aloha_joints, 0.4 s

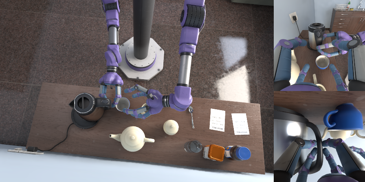R joints -2 -6 104 -12 -34 -21, 709 -267 124, 95 -15 -28, 31 67 68, 28, tips 0 -23 178, 22 1 177, 4 25 177, -18 -2 176. L joints 70 -12 6 94 -98 64, 729 -148 197, -13 -91 -39, -74 -17 65, 119, tips 0 70 179, 70 0 179, 0 -69 179, -70 0 178. Camera 978 -147 1232, -29 3 -96, 9 100 1
[1.222, -0.213, 0.111, 1.637, -1.702, 1.119, 0.61, 0.000, 0.070, 0.179, 0.070, 0.000, 0.179, 0.000, -0.069, 0.179, -0.070, 0.000, 0.178, -0.033, -0.106, 1.823, -0.216, -0.600, -0.372, 0.14, 0.000, -0.023, 0.178, 0.022, 0.001, 0.177, 0.004, 0.025, 0.177, -0.018, -0.002, 0.176]

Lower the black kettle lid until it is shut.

[1.219, -0.214, 0.117, 1.636, -1.703, 1.122, 0.61, 0.000, 0.070, 0.179, 0.071, 0.000, 0.179, 0.000, -0.070, 0.179, -0.070, 0.000, 0.178, -0.007, -0.106, 1.794, -0.316, -0.612, -0.260, 0.06, 0.000, -0.010, 0.171, 0.006, -0.005, 0.167, -0.005, 0.010, 0.169, -0.005, 0.002, 0.169]
